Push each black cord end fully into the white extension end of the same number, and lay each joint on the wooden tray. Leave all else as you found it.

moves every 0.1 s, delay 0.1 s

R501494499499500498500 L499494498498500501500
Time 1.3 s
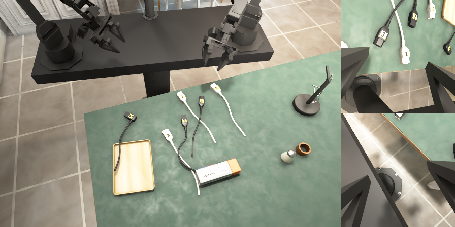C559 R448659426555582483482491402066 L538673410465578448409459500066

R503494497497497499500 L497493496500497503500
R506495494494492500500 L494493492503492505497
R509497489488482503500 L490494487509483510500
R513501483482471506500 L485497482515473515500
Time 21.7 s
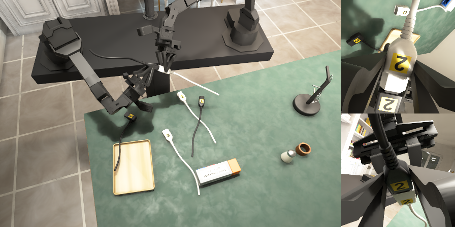C559 R483651396566467568542441431025 L490657393485570430536438430027

R517527520500497507500 L474439518491508513500
R513517516499498505500 L480450513492506511500
R509507511498499503500 L485461509494505508500
R508505510498499502500 L487464508494504507500
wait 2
R513517517500497505500 L478447514492507511500
R518528523501496508500 L471433520490509514500
R519531524 L469430521490509515500
R519532525501495509500 L469430522
L470431522490509515500
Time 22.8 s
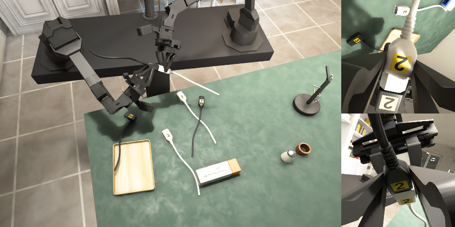C559 R483651396566467568541441431025 L489657393485570430535438430027

R499486501498500497500 L500487500498500502500
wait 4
R498485500 L501488499
R496481498497501496500 L504494498499499501500
R495477497496501495500 L507500496500499500500
R496481498497501496500 L504495498499499501500
R498486500497501497500 L500489499498500502500
R499486500498501497500 L500487500
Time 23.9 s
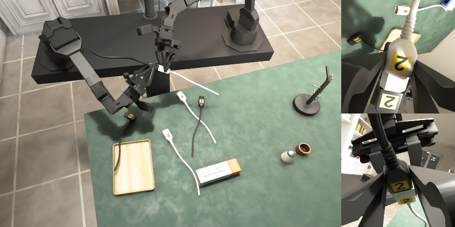C559 R483652396566468568542441431025 L489657393485570430536438430027

hold
R499487501
hold
L500487500498500502519
R499487500
L500486500
hold
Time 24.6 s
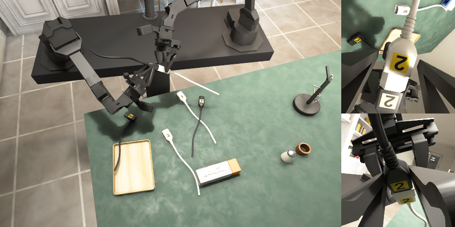C559 R483652396566468568541441431025 L489657393485570430535438430046

R498486500 L500485500
R497481500496501498500 L501481501498500503500
R495477500493501499500 L502476503
R488472497486502503500 L504474507
R481466494477504507500 L505471510
R473459488466507512500 L505466515
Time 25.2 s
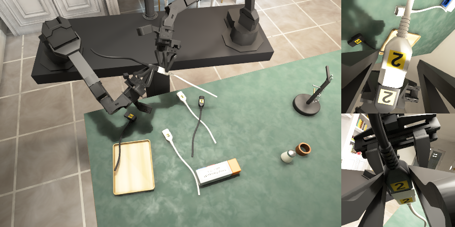C559 R483653396568474569544439434025 L490657394485570431535438430046

R468458481456509517500 L506464517
R466464473450510521500 L505465517498502503500
R466470466447511523500 L505468512498503501500
R472479458445511523500 L502480500498508496500
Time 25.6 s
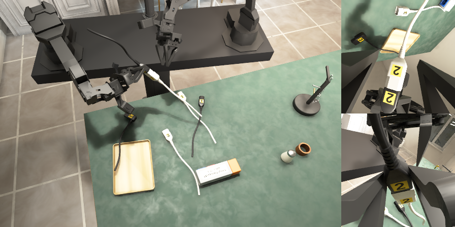C559 R474650390573518566556429458025 L491653398485570431534438429046

R478490451445510523500 L499492487499512492500
R484509443446509524500 L498501474499517488500
R489526436448508524500 L498512465499519486500
R494533435450507524500 L499519462499520484500
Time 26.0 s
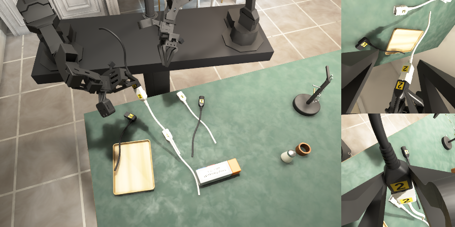C559 R467657374564568536575435489025 L491653394484573433516435426046

R499537434453507522500 L501519462499520484500
R505543433457506521500 L501519464499520484500
R509544432460506519500 L501520465499520484500
R512544435463505517500 L501521466500519485500
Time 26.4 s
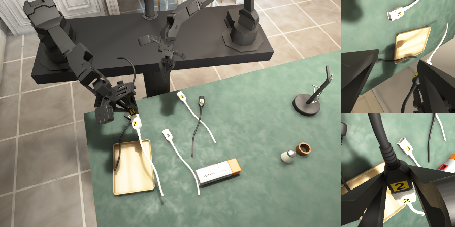C559 R466672354544590493590457509025 L491662384484576437484435425046

R513542441467504515500 L501522466500519485500
R514539452474502511500 L501523466500518486500
R514534464481501508500 L502522468500516486500
R511525476 L502517474499513489500
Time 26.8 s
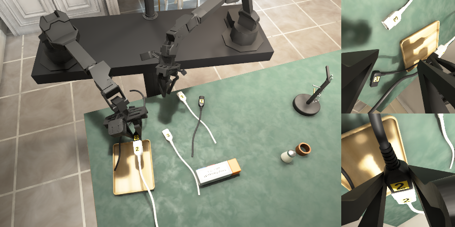C559 R468688337527589463596477516025 L492672374486580442457442431046

R507516486492500501500 L502510480499509492500
R505504492 L501502487
hold
R503494498498500499500
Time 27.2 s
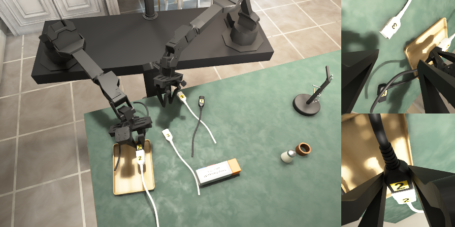C559 R470696332524587457597481517025 L492678369488582443444447436046

L499490496
hold
hold
hold
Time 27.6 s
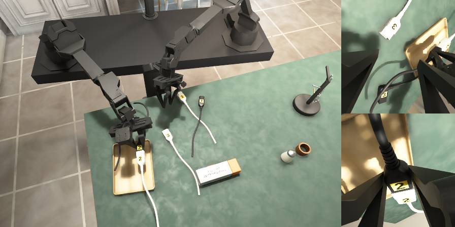C559 R470696332524587457597482517025 L492679369488582444444447436046

R503495499
R503499500
R504507500
R504514500
R503519500498499499500
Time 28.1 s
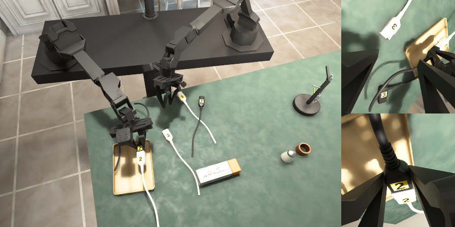C559 R470698333524587456597481517025 L492679369488582444444447436046

R502519500
R501515500
R501510499
R502504499
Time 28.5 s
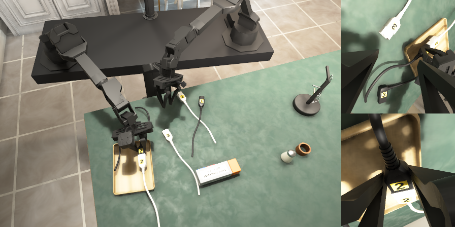C559 R470706333524586456597482517025 L492679369488582444444447436046

R502500499
R502497499
R502496499499500499510
hold
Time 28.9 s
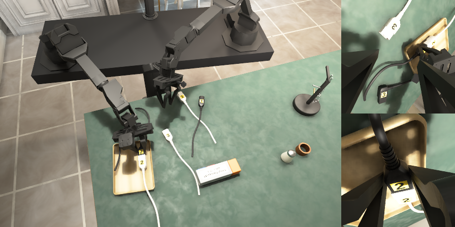C559 R470708333524586456597482518025 L492679369488582444444447436046

hold
hold
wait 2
R503475498497500497500 L500491495499502500500
R503457498496500496500 L500492492499504497500
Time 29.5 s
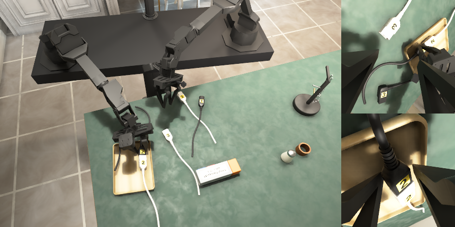C559 R470708333524586456597482518035 L492679369488582444444447436046

R502444500496499496500 L502495487499508494500
R502430503495497496500 L504499483499511491500
R498425512495492497500 L506503480499513489500
R492428524495485499504 L507506478499515488500
